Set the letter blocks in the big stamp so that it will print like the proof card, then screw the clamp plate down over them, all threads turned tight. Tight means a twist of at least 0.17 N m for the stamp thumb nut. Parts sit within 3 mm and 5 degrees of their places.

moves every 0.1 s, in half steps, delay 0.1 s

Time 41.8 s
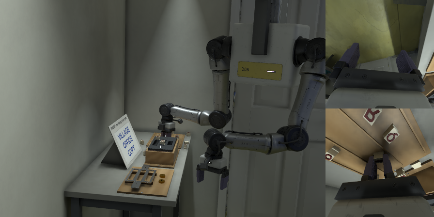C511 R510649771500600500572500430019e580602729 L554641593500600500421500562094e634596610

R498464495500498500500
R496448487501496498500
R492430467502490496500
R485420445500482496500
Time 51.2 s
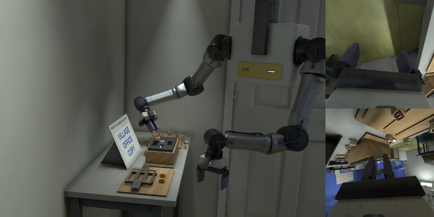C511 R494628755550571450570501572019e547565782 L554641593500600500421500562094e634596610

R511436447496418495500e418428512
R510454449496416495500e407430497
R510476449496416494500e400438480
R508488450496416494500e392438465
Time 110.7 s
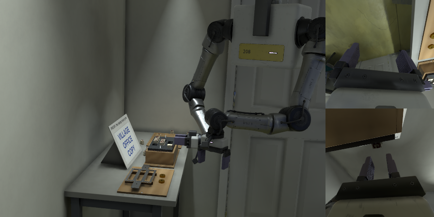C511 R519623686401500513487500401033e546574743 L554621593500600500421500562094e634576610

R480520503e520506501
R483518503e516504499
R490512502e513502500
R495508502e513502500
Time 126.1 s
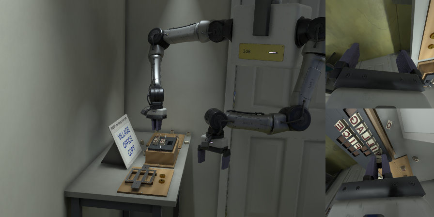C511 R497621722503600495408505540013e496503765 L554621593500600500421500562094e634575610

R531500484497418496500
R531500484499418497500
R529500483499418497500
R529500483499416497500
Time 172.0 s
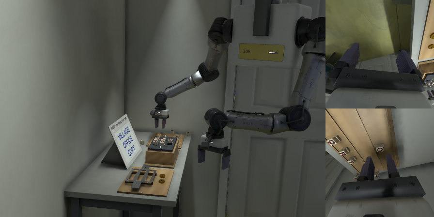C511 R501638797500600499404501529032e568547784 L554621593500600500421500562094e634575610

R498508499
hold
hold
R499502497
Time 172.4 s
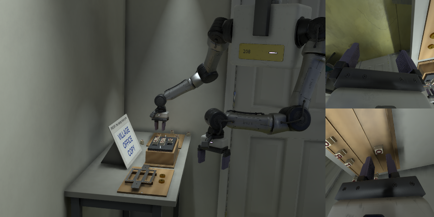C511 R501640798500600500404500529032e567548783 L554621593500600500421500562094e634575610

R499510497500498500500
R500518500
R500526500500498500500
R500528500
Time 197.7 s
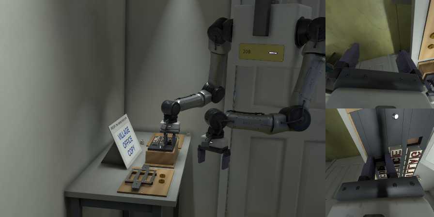C511 R514633701500600500401500514026e573573755 L554621593500600500421500562094e634576610

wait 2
R500490500
R500480500
R499468502
R500462504500500500506e504496506
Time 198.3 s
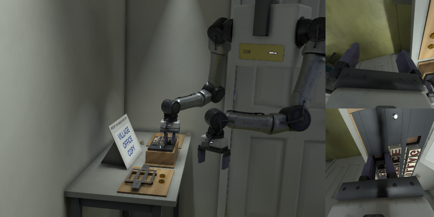C511 R514631701500600500401500514026e573572756 L554621593500600500421500562094e634576610

R506470519504498500500
R515486537510494498500
R523496568520490497500
R531498597529486497500
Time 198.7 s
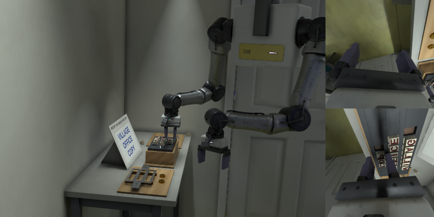C511 R515625705500600503401500512032e574570759 L554621593500600500421500562094e634576610

R538500618533484497500
R542500627537482499500e526440567
R544498633538482500500e530436565
R544498633538482500500e527434561
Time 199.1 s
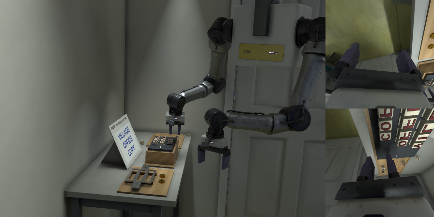C511 R522625728500597525400500501032e577560772 L554621593500600500421500562094e634575610

R542498634538482501500e524432558
R540496633538482504500e525432551
R542496632538482504500e527434543
R541496631538480504500
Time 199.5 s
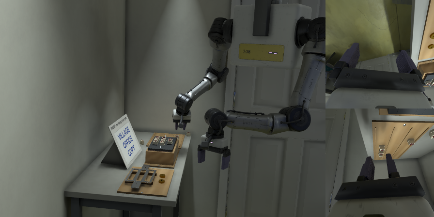C511 R530624756493586550401500488032e582546785 L554621593500600500421500562094e634576610

R540494633539480507500
R541494631538482508500
R542500629537482510500e568476494
R540506628535482511500e591500472
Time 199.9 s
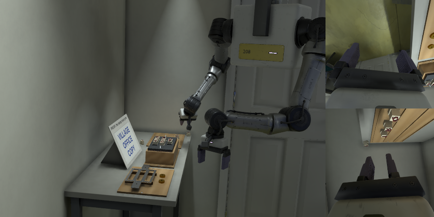C511 R538623783481569570403500474032e587533791 L554621593500600500421500562094e634576610

R543526619533482510500e568516468
R536542609532484512500e524528474 L500500500
R525556583524488510500
R517562554517492506500
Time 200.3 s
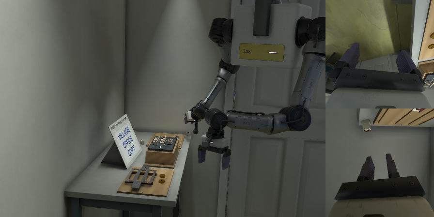C511 R545628809467548581407500462032e600535786 L554621593500600500421500562094e634575610

R510552530
R502536514502498501500
R495516504499500502500
R497506501
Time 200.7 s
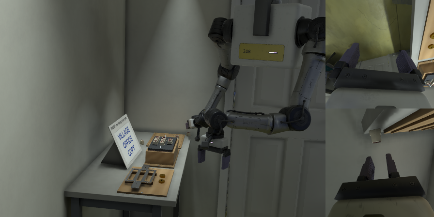C511 R547638817462541583409500458032e597544782 L554621593500600500421500562094e634575610

hold
hold
R499502502495500497500
R498506504488502494500
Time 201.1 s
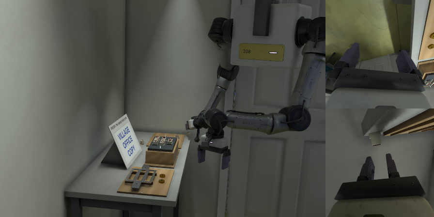C511 R547639817462541583409500458032e596544782 L554621593500600500421500562094e634575610

R498508508486502493500
R496512507488502496500
R496520507494500499500
R496530507
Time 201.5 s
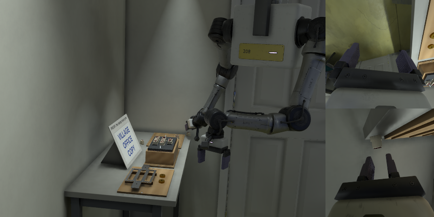C511 R547641819464549579409499459032e595543783 L554621593500600500421500562094e634575610

R498528508
R496524507
R497516505
R499510502
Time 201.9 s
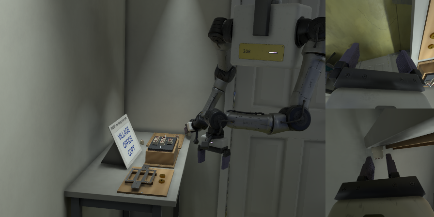C511 R546646821464550579409499459032e592547781 L554621593500600500421500562094e634575610

hold
hold
R500500500498500499468
hold
hold
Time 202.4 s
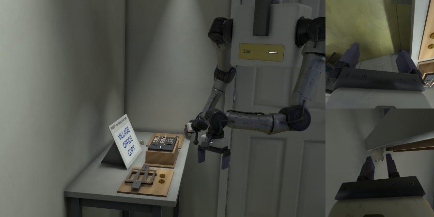C511 R546647821464550579409499459032e592548781 L554621593500600500421500562094e634575610

hold
hold
hold
hold
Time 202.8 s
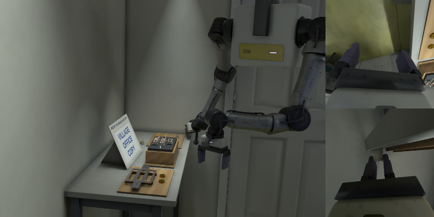C511 R546647821464550579409499459019e592548781 L554621593500600500421500562094e634575610

hold
R500492500
R498482499
R497464496
R495448488503502499500
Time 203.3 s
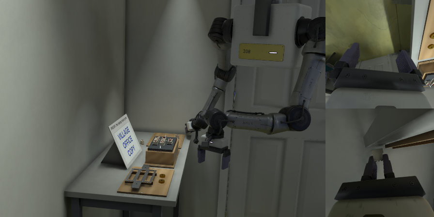C511 R546645820464550579409499459019e592546782 L554621593500600500421500562094e634575610

R486430470503504499500
R477420448502508501500
R465418424502510501500
R458424407504512500500
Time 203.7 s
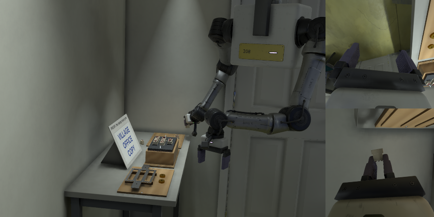C511 R543630813468550581407500463019e596537787 L554621593500600500421500562094e634575610

R451438394504514500500
R451456389504516500500
R450474387504516500500
R450490387505514498500
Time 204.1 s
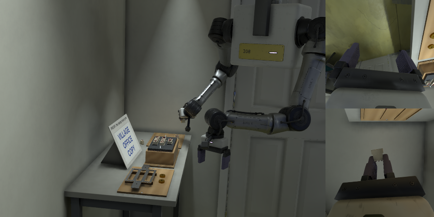C511 R533618791476548585404501472019e596539786 L554621593500600500421500562094e634575610

R448498388504514497500
R448500388503516499500
R449500389503516499500e471596408
R452500388504514500500e493604373
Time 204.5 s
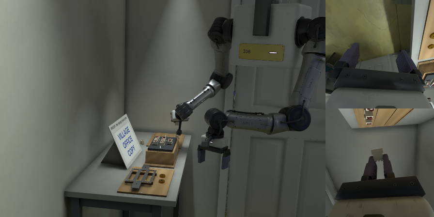C511 R523617767486546588402503483019e587555775 L554621593500600500421500562094e634575610

R455502387503514499500e498600351
R452500388503514499500e490588340
R449498389505514498500e479574330
R452498388505514498500e472556326
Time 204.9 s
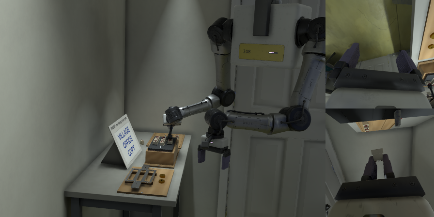C511 R514617744496544590400504493019e585576746 L554621593500600500421500562094e634575610

R452500388503514499500e464536324
R452500388503514499500e458518323
R451500389503514499500e450500326
R453500390504514497500e443488349
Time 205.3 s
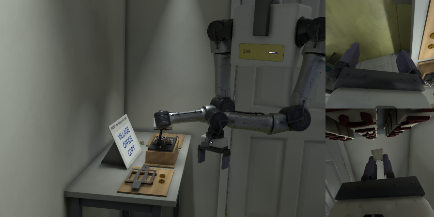C511 R504617721506541591400505504019e579584710 L554621593500600500421500562094e634575610

R457500399504512497500e439480379
R462502416503510499500e443478410
R473514439500508500500e453482442
R483526460500506500500
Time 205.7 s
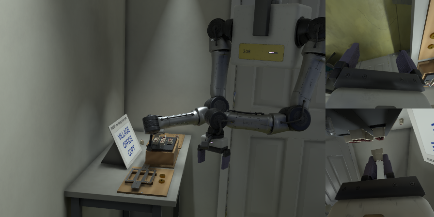C511 R496617701514539591401506513019e567581683 L554621593500600500421500562094e634575610

R493528483
R498522495
R500516500
R500510500
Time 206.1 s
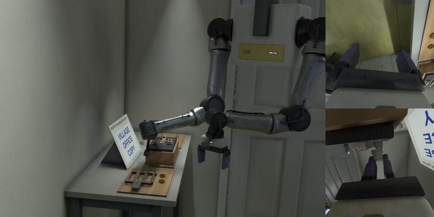C511 R495622697516539591401507515019e562579679 L554621593500600500421500562094e634576610

hold
hold
hold
R500504500
R500508500
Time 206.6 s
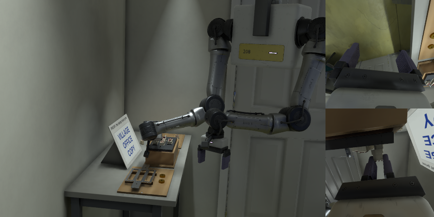C511 R495623697516539590401506515019e561579679 L554621593500600500421500562094e634576610

R500510500
R499508502
R500508500
R500506500
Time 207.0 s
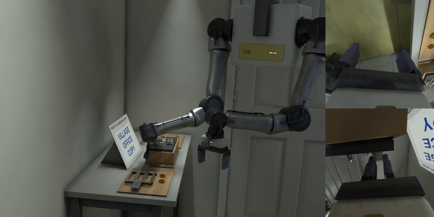C511 R495625697516539591401506515019e561579679 L554621593500600500421500562094e634576610

R499504497
R495502497
R495502497
R496504498496498503500
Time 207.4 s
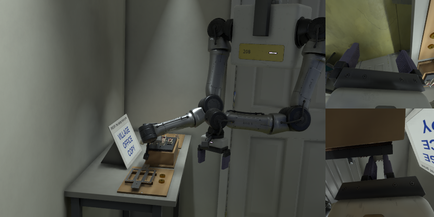C511 R494626697516539590401506515019e560579679 L554621593500600500421500562094e634576610

R500506500492498507500
R502508501488500510500
R501508503487500511500
R501508503488500510500
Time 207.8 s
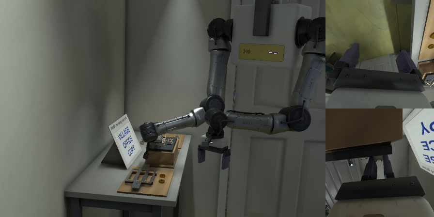C511 R495627697514545588401503514019e561579679 L554621593500600500421500562094e634576610

R501508503492500507500
R502506501495500504500
R500504500499500502510
R500502500500500500507
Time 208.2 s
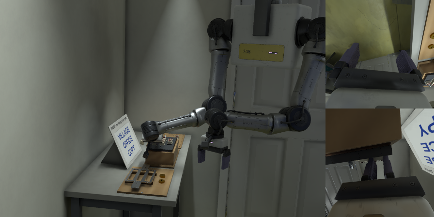C511 R495629697512550586401499514019e564580680 L554621593500600500421500562094e634576610

hold
hold
hold
hold
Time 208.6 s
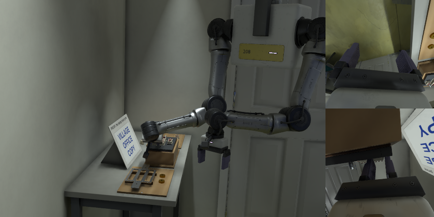C511 R495629698512550586401499514026e564580680 L554621593500600500421500562094e634576610

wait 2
R499490497
R498480495500500500506
R499468497498500499500
R497464505496502500500
R495474527487510503500
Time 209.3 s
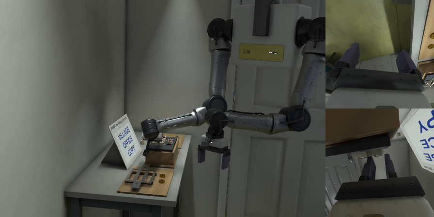C511 R495625697512551585401500514029e565579679 L554621593500600500421500562094e634576610

R491490552479518505500
R487502583469528509500
R483506604460536513500
R479506615455540517500
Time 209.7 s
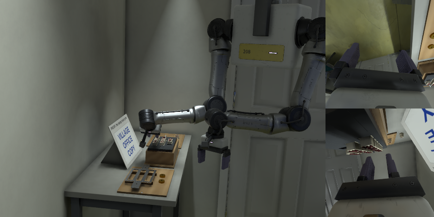C511 R493622707520563575403500526032e564580682 L554621593500600500421500562094e634576610

R475504618455542522500
R475504620456542525500
R473506619459542528500
R472512620461542532500e440494552
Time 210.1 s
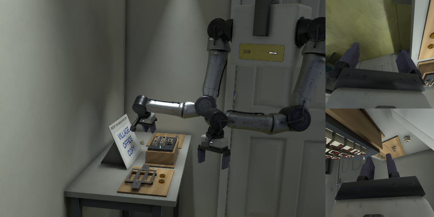C511 R488623731527586543415500553032e554581690 L554621593500600500421500562094e634576610

R470520620464542535500
R470538611468538535500
R476554600474534534500
R481566576480526526500
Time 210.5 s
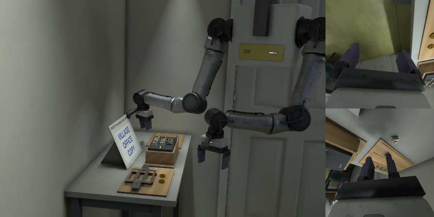C511 R481628755513598512435500576032e542580703 L554621593500600500421500562094e634576610

R488566550488518519500
R494552524495510509500
R501532507
R500516500
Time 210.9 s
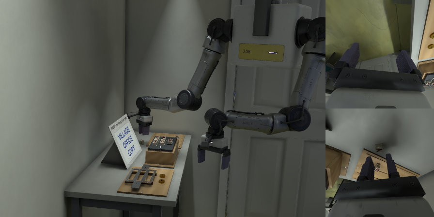C511 R478640767500600500447500585032e537578713 L554621593500600500421500562094e634576610

hold
hold
hold
R501510498
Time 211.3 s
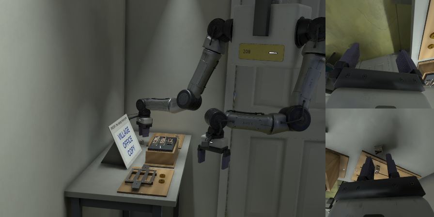C511 R478642767500600500447500585032e537578714 L554621593500600500421500562094e634576610

R500518500
R500526500
R500530500
R501528498e494498504
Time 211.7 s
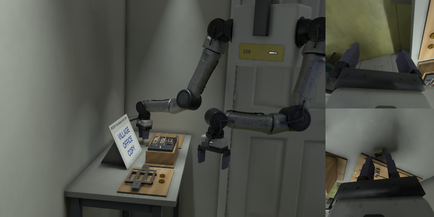C511 R478646767500600500447500585032e537578715 L554621593500600500421500562094e634576610

R500524500499500502500e494498504
R500516500e496498503
R502510501
hold
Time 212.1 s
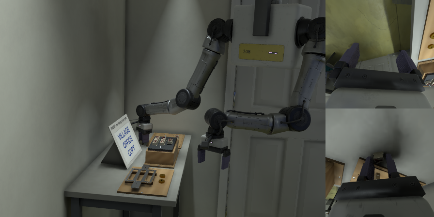C511 R478651767500600500447500585032e536578716 L554621593500600500421500562094e634576610

hold
hold
R500500500500500500468
hold
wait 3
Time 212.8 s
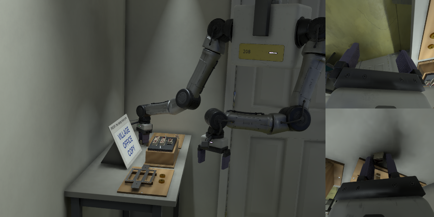C511 R478651767500600500447500585031e536578716 L554621593500600500421500562094e634576610

hold
hold
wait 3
R500492500
R500478500500498500500
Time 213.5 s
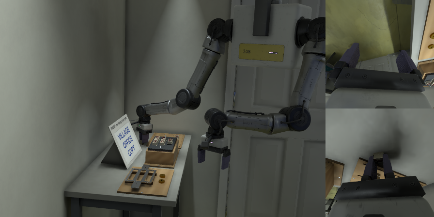C511 R478651767500600500447500585019e536578716 L554621593500600500421500562094e634576610

R501458498500494500500
R504440493500488500500
R507424481498474499500
R512414472498458499500
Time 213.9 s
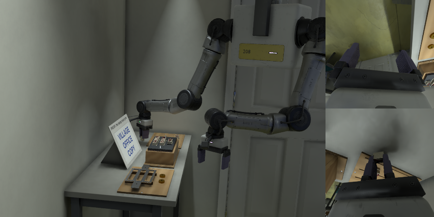C511 R478643767500600500443500582019e538579713 L554621593500600500421500562094e634576610

R517418462498440499500e540514480
R523426456497428501500e548514486
R524446449496422500500e553514498
R524466449496420498500e556512509
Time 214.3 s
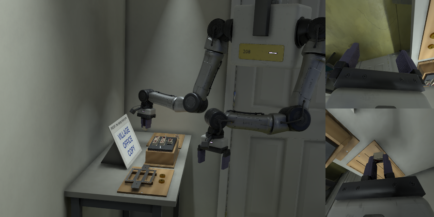C511 R482626759500600499416500554019e546581709 L554621593500600500421500562094e634576610

R524484449496418498500e555510515
R525496447495418497500e556508518
R526502448495418497500e554508521
R526502450496420498500e552506522
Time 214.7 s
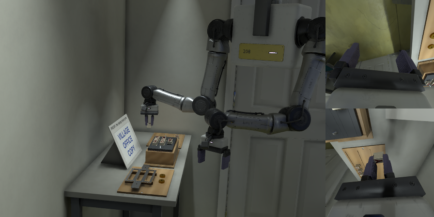C511 R487621749502600497400502499019e558583712 L554621593500600500421500562094e634575610

R526500450496420498500e550502526
R524500449496420498500e546498528
R523500451499420497500
R523500451499420497500e542492567
